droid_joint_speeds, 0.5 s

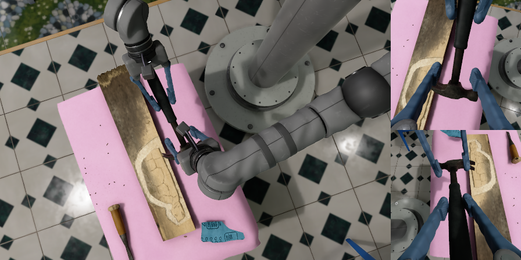R joints 10 44 -43 101 -133 49 -53, 445 -153 660, 30 56 -77, 92 -39 8, 29. L joints 21 -6 -21 66 62 -96 113, 489 -53 625, -6 -51 -86, -92 37 -15, 60. Camera 518 20 1453, -9 -7 -99, -64 77 0

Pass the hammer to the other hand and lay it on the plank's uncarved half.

[0.16, 0.07, 0.00, -0.04, -0.05, 0.21, 0.09, 1.00, -0.06, 0.16, 0.12, 0.48, 0.35, -0.56, 0.34, 0.51]
